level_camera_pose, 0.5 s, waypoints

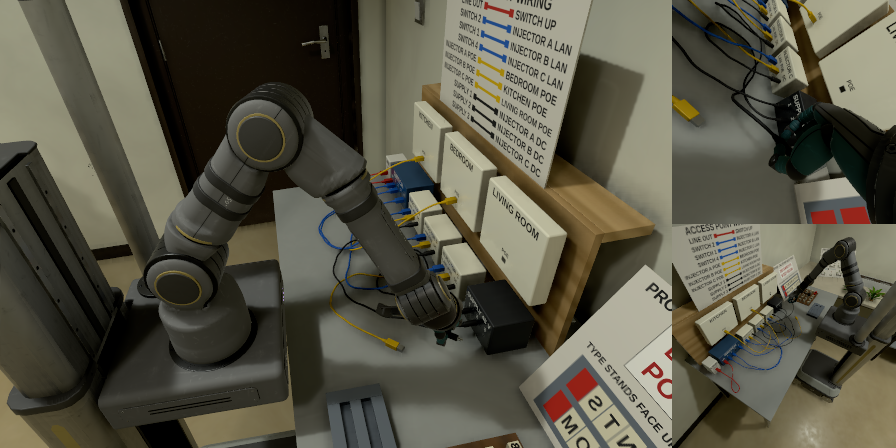R 162 623 505, 10 99 -6, 57 -1 82, 2, tips 15 28 90, 15 48 92, 6 38 53. Base. Camera 1455, -4 58 82, 100 7 0
R541656376510599494557499582002t500500500i500500500m500500500 B500500500

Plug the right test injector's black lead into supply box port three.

R544662383511599508515490598001t500504498i501495497
